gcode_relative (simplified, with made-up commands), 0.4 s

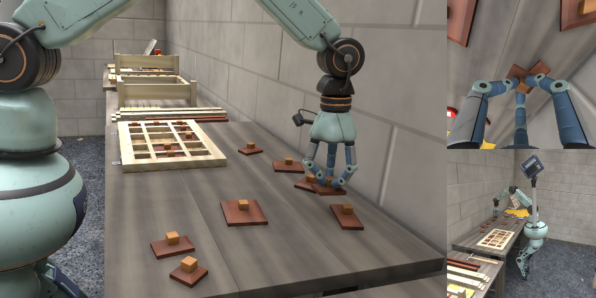R 562 -158 88, 4 -4 -100, 99 -10 4, 15, tips 0 -14 143, 15 7 144, -14 6 144. Base. Camera 125 -785 388, 29 90 -32, 96 -29 4

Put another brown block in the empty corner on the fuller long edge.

G91 G1 X-40.1 Y83.0 Z-0.3 A-0.8 B-1.3 C1.4 S0.2
M100 (thumb) 0.0 -1.6 0.9
M100 (index) -0.1 -0.7 -1.0
